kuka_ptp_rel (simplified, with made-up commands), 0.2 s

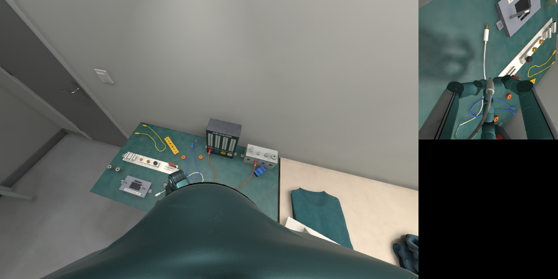R joints -28 -9 107 20 -104 23, 329 189 897, 42 31 -85, 90 -1 43, 4, tips 0 -9 149, 15 9 150, -3 2 148. Torso joints 830. Base. Camera 100 -5 1713, 55 -4 -83, -7 -100 0

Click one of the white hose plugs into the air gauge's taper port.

PTP_REL {A1 8.42, A2 -2.79, A3 2.17, A4 0.84, A5 3.49, A6 -2.84}
GRIP(8.2)
SET_index({index_x 0.0, index_y -1.0, index_z 0.1})
